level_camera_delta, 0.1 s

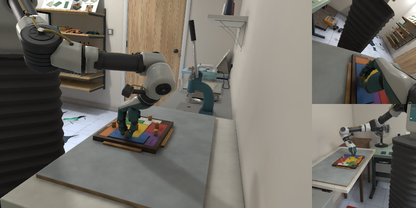R -70 311 665, -4 100 -1, -72 -2 70, 9, tips 15 35 125, 24 58 126, 6 59 125, -10 42 59, -22 41 53. Base. Camera 1204, 2 30 95, 100 -8 0

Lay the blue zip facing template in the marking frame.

R500501499500500500491t501506499i499496499m500499500r500500500l501500499 B500500500
